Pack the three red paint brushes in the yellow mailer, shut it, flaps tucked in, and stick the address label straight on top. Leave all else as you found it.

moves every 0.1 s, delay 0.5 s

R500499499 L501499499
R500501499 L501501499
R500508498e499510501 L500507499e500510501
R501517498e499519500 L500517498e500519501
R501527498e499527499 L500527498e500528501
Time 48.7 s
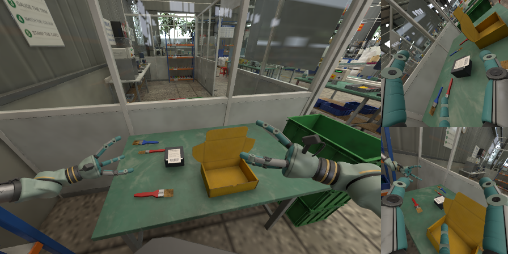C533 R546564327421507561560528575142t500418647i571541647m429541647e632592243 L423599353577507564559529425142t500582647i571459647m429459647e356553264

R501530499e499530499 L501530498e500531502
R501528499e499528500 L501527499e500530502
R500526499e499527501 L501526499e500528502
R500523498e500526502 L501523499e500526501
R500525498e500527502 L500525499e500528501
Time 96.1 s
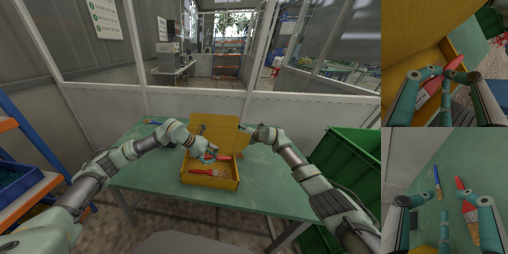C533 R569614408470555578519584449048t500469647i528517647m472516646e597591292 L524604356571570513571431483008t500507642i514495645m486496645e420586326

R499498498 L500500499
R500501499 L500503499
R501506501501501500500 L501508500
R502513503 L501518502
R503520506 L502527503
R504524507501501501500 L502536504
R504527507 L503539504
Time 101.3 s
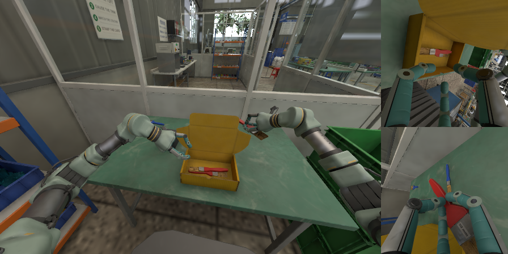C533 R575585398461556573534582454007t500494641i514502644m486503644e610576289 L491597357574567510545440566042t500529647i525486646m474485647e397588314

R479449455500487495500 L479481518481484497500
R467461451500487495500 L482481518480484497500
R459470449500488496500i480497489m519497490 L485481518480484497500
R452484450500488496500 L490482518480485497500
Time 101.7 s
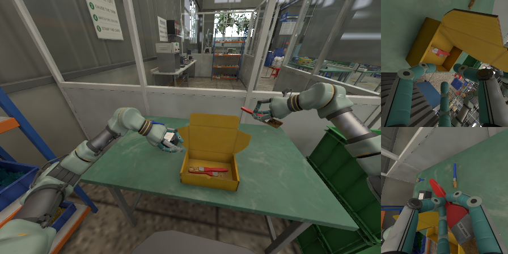C533 R577563389455558568543581459007t500494641i514502644m487503644e615561287 L483592361575566508530455584042t500529647i525486646m474485647e393585313

R449496452500487496500 L495483518481485497500
R448513460501486495500 L500483519481485497500
R450530470501486495500i480498490 L505484519481485498500
R453545482501486496500 L510485520480485498500
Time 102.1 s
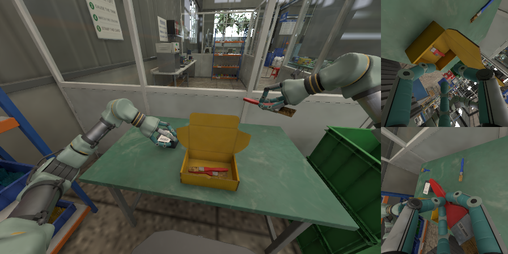C533 R572546375450561561553578466007t500494641i514502644m487503644e618551285 L476586367576565507513474596042t500529647i525486646m474485647e393581314

R459554492501487496500 L515486520480485498500
R463560498501488496500 L519487520480485498500
R465562501501488496500 L522487520481485498500
R466563502501489497500e482541511 L523488519481485498500
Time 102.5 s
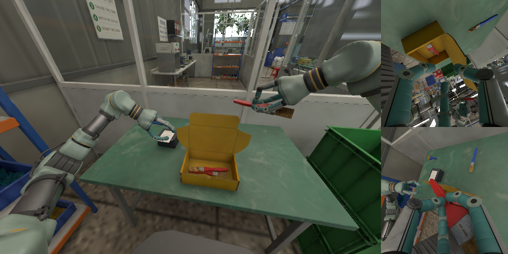C533 R556543360445564554561575474007t500494641i514502644m487503644e619550283 L474580373577564506496496600042t500529647i525486646m474485647e396577318

R465563502501489497500 L522488518482486498500e533491515
R466563502502489497500 L518490515485488498500
R466563502502489496500 L514493510489491498500
R467560502502489496500 L508495506
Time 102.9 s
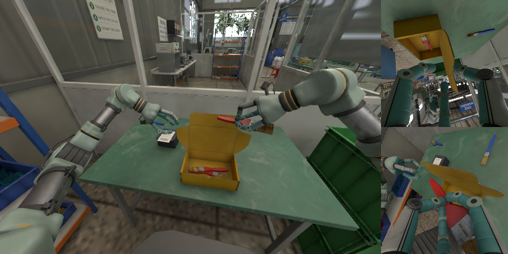C533 R543557356441566547567572483006t500494641i514503644m486503644e617559286 L477577379577563504482516597042t500529647i525486646m474485647e403572323

R469556502501490496500 L504496502
R474547501501491497500 L501497500499499500500
R481535501501494498500i480498489
R489520500501496499500
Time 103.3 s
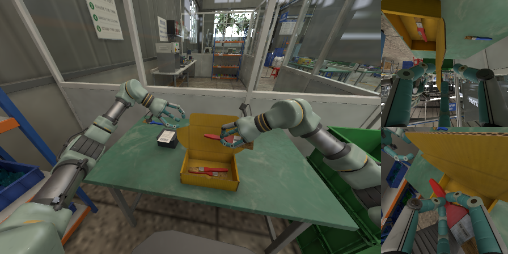C533 R532578357438567540571570492006t500494641i514503644m486503644e611572289 L484573386578562503467536587042t500529647i525486646m474485647e412569328

R494509499
Rm520497489
hold
hold
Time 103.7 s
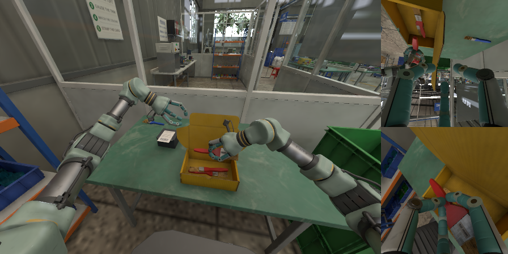C533 R520599358436570533575566503006t500494641i514503644m486503644e605581291 L487572388579562503463543582042t500529647i525486646m474485647e415568329

Rt500500501
Ri479498489
R501498499 L501499498
Rt500500499
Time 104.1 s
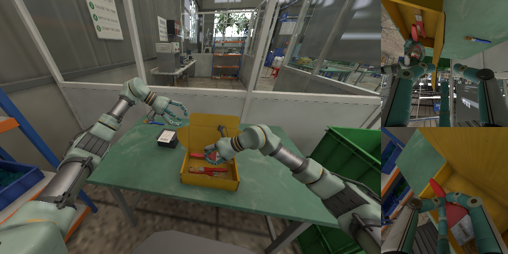C533 R517605358436570531575566507006t500494641i514503644m486503644e602584292 L487572388579562503462544582042t500529647i525486646m474485647e415568329

Rm520498489
hold
hold
R500499499
R500502500t500500501
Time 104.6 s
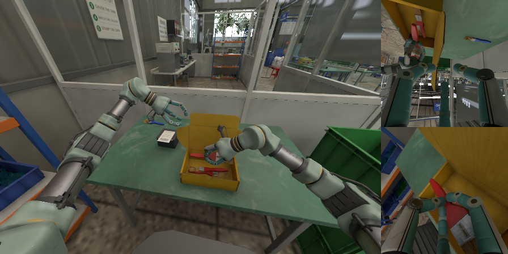C533 R517605358436570531575566507006t500494641i514503644m486503644e602584292 L487572388579562503463544582042t500529647i525486646m474485647e415568329

R500506501
R501515503
R501523505
R502530507
R501533507
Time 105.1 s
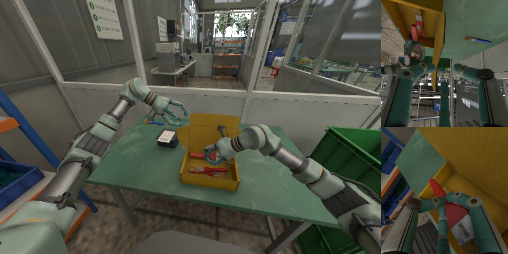C533 R517605358436570531575566507007t500494640i514503644m486503644e602584292 L487572388579562503463544582042t500529647i525486646m474485647e415568329

R501531505
R500526503
R501521501
R501517500
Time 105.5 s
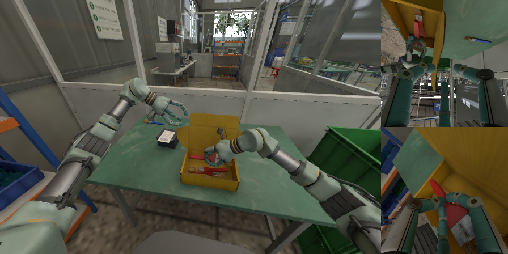C533 R517610360436570531575566507007t500494641i514503644m486503644e602586291 L487572388579562503463544582042t500529647i525486646m474485647e415568329

R501515499
R500512499
R500509499
R500506499
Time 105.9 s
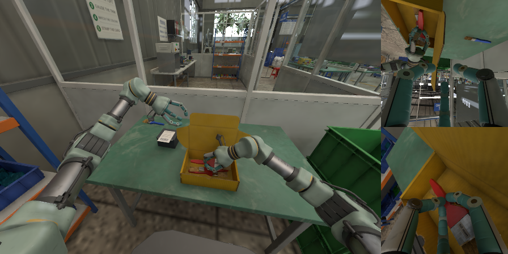C533 R517619362436570531575566507007t500494641i514503644m486503644e600591290 L487572388579562503463544582042t500529647i525486646m474485647e415568329

hold
Rm521498489
Ri480497489
hold
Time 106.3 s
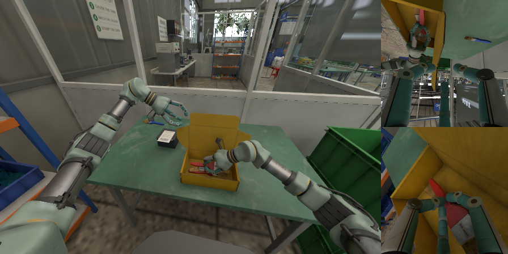C533 R518625362436570531575566507007t500494641i514503644m486503644e599594289 L487572388579562503463544582042t500529647i525486646m474485647e415568329

hold
Ri489498495m510498495
Ri499500500m501500500
Rt500498500i501501500m499501500
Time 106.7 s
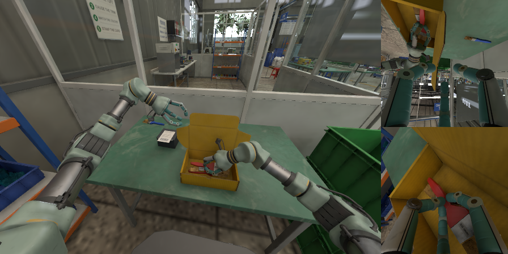C533 R518626362436570532575566507007t500494641i514504644m486503644e599595289 L487572388579562503463544582042t500529647i525486646m474485647e415568329

Rt500497500i502501500m498502500
Rt500496500i502501499m496504500
Rt500488502i506505500m491509502
Rt500484504i509509501m486513504
Rt500486504m483515505
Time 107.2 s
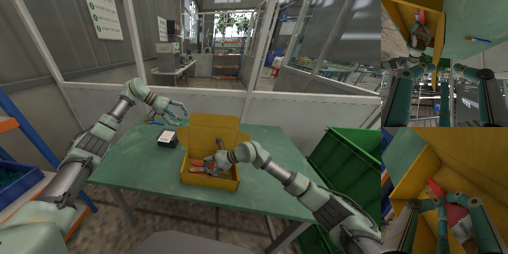C533 R518626362436570532575566507008t500493641i515504645m486502644e599595289 L487572388579562503463544582042t500529647i525486646m474485647e415568329

Rt500491503i504505501m482517506
Rm481518506
R501503497t500497501m480519506
Rm479520506
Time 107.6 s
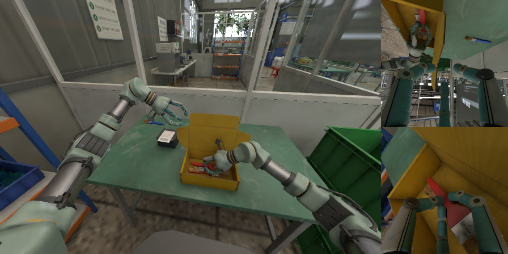C533 R518627362436570531575566507013t500489641i518506645m486501642e599595289 L487572388579562503463544582042t500529647i525486646m474485647e415568329

R501502496m479522506
R501501497m479522506
R501494496m479523506
R501484495m480523505
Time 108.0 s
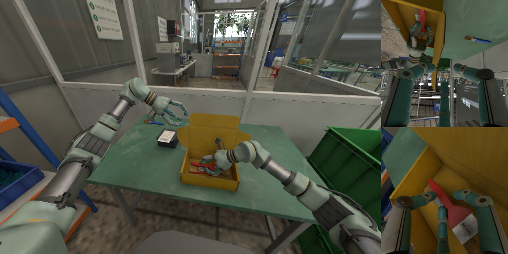C533 R517626363436570532575566507035t500473646i525514646m481505642e599595289 L487572388579562503463544582042t500529647i525486646m474485647e415568329

R500469492499501499500m482523504
R500453489m487520502e506478507
R505445487497504502500m506497500e509477505
R514451484492508505500m515485498
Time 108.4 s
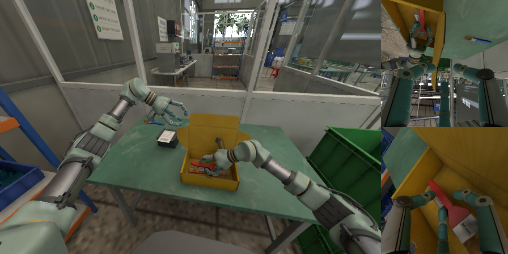C533 R517624363436570532575566507040t500471647i525514646m476509644e599594290 L487572388579562503463544582042t500529647i525486646m474485647e415568329

R523465484487513507500m515484497
R529478485485516509500m510490498
R530486487484517509500
R531490487483518509500
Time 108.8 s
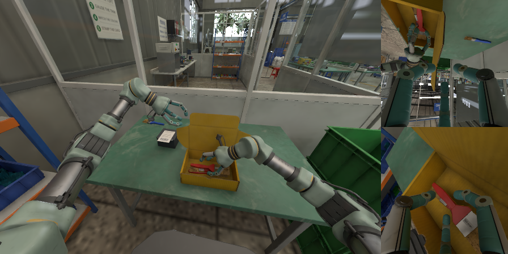C533 R517617360436571531575566505058t500471647i525514646m458531649e601590290 L487572388579562503463544582042t500529647i525486646m474485647e415568329

R530491488483518509500
R530491487483518509500
R530491488483517510500
R531492487483517510500
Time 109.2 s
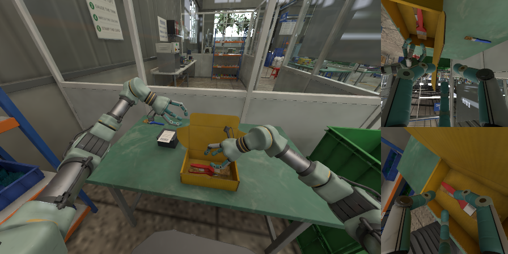C533 R522605356436570531572569493045t500471647i525514646m472518647e606585289 L487572388579562503463544582042t500529647i525486646m474485647e415568329

R531492488483517509500
R530491488483517509500
R529490491483517509500
R529489492482517509500
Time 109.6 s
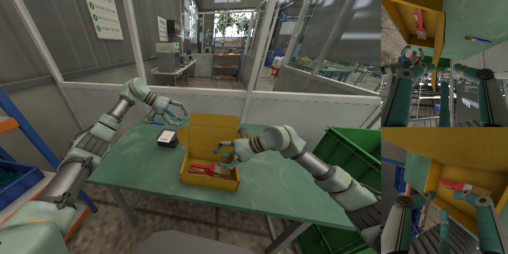C533 R533601352435569531559572463042t500471647i525514646m475515647e613585283 L487572388579562503463544582042t500529647i525486646m474485647e415568329

R528487496483517509500
R528486498482517509500
R527484502483516509500
R527483504482516509500
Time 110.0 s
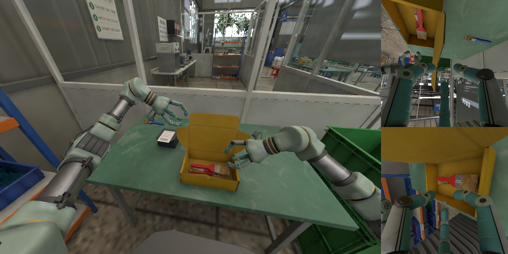C533 R542599349433568531542568440042t500471647i525514646m475515647e618585276 L487572388579562503463544582042t500529647i525486646m474485647e415568329

R526481507483516509500
R526481507482517509500
R525481508482517509500
R524481509482517509500
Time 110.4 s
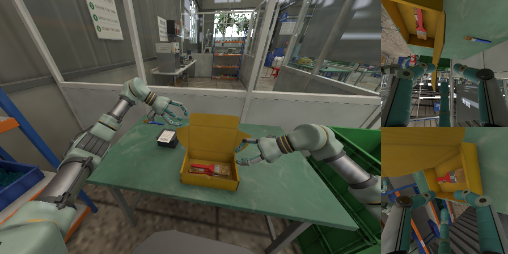C533 R552595347432567531522558421042t500471647i525514646m475515647e622584272 L487572388579562503463544582042t500529647i525486646m474485647e415568329

R521481510482516509500
R518481512482516508500
R513483514482516508500
R509484516482516508500
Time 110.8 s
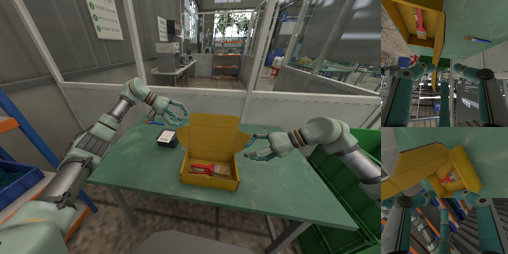C533 R560590349431566530501542409042t500471647i525514646m475515647e624581271 L487572388579562503462544582042t500529647i525486646m474485647e415568329

R505485518482516509500e487491520
R501485520482516509500e484492522
R497485521482517509500
R493486523482516508500
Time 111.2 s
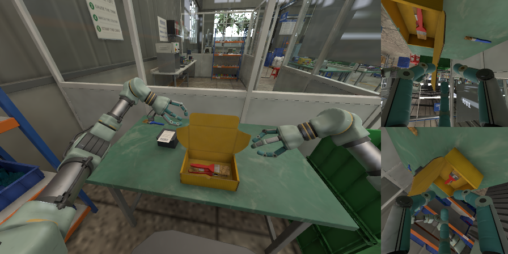C533 R568584352430565529480522404042t500471647i525514646m475515647e624576273 L487572388579562503462544582042t500529647i525486646m474485647e415568329

R490487525482516508500
R488488526482516508500
R486488526482516508500
R486489524483515508500
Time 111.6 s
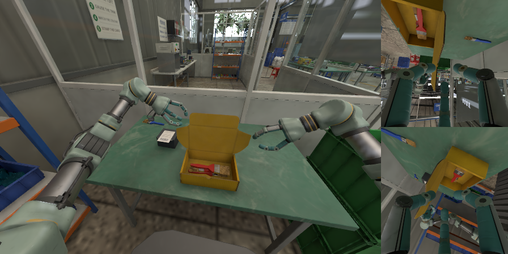C533 R570580358429564529462500407042t500471647i525514646m475515647e621573278 L487572388579562503462544582042t500529647i525486646m474485647e415568329

R488490520486513507500
R491492515489510505500
R495495509493506503500
hold
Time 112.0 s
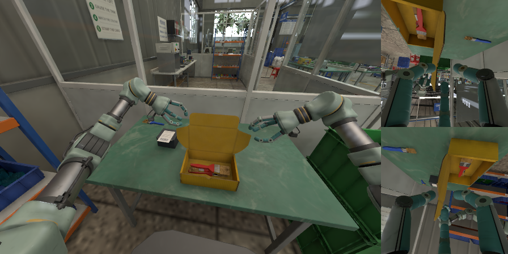C533 R568576365428563529449480416042t500471647i525514646m475515647e615569286 L487572388579562503462544582042t500529647i525486646m474485647e415568329

R499498500
hold
hold
hold
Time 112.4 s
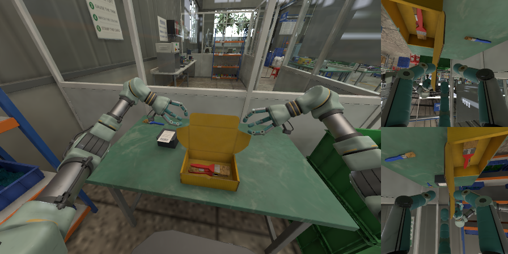C533 R564573374427562529439459432042t500471647i525514646m475515647e609565292 L487572388579562503462544582042t500529647i525486646m474485647e415568329

hold
R498499498
hold
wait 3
R496499498 L504498498
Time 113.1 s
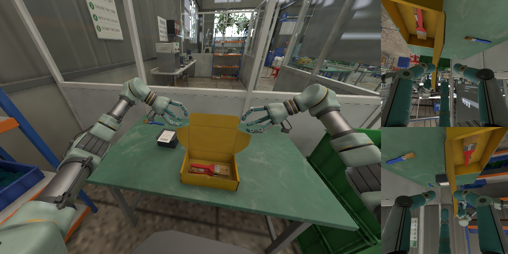C533 R563572375427562529438456435042t500471647i525514646m475515647e608564293 L487572388579562503462544582042t500529647i525486646m474485647e415568329

R491499498 L508498497501501500500
R482499499501501500500 L517499495
R474498500 L524499493
R467498502 L531499492500501500500
R466498503502499500500 L533498492501502500500
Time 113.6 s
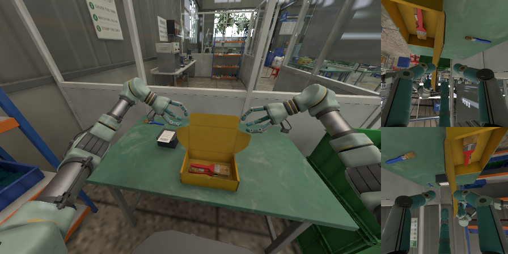C533 R563572375427562529438457435042t500471647i525514646m475515647e608564293 L487572388579562503462544582042t500529647i525486646m474485647e415568329

R472497504506495498500 L527497494507505500500
R482496503512490495500 L519496496513510500500
R490495502516486493500 L510495498518513501500
R494494500519484492500 L506495499520515501500
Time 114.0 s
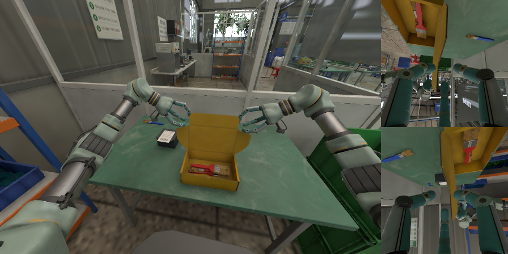C533 R559572375427562530437457435042t500471647i525514646m475515647e607566294 L491572387579562503463543583042t500529647i525486646m474485647e417569329

R495495498519484492500 L504495497521516501500
R496496496520485492500 L503496495521516501500
R496498493520485492500 L502497493521515501500
R495499492520485492500 L502498491521515501500m501500500
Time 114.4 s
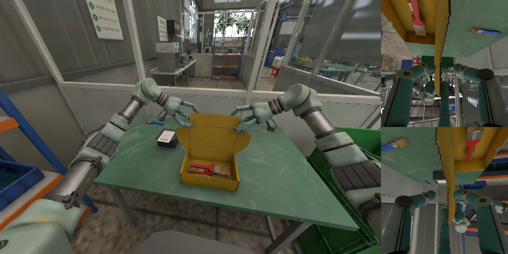C533 R549572377427562530440464429042t500471647i525514646m475515647e603567296 L500572385579562503469536588042t500529647i525486646m474485647e422569330

R495500491519485492500i499499500 L502500490521515501500
R494501491519485492500m501502499 L502501490522515501500
R495502492520486492500 L502502491522514501500i499503500m501498500
R495503492521486491500i499497500m502504500e503512495 L502503491523513501500i498504500
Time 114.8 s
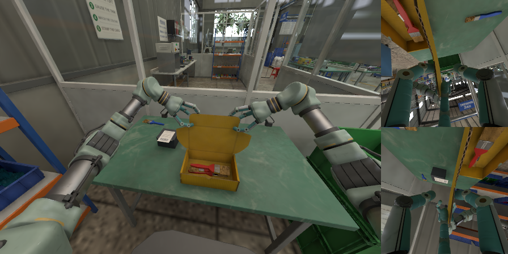C533 R548571377427562530450483415042t500471647i526515646m475514647e602565297 L502571385579562503483517597043t500529647i525485647m474486647e422568331

R495504492522488491500i499496500 L502504492523512501500i498505500m502497500
R495505492523489491500 L501505492524511500500i498506500
R496505492523489491500i499495500m502504500 L501504492524511500500i499506499m503497500
R497505492523490491500i499495499m503504500 L500504491524510501500i499506499e493516494
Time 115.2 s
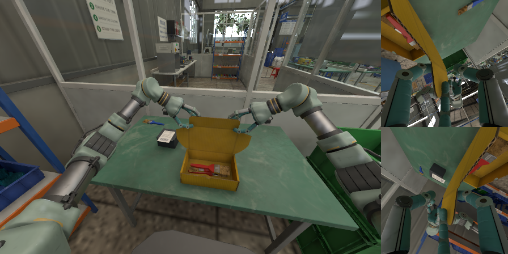C533 R546570375428562531467509406043t500471647i526517647m474512646e604566296 L502570383579562505501491600044t500529647i526482647m474487647e420569331

R497505493523490491500 L500504492525510501500m503497500e493515494
R498505493523491490500m503505500 L500505492525509502500i499505499m503496499
R498506494522491489500m503505500 L500505493525509502500
R498506494522492488500m504506500 L501506494525508503500
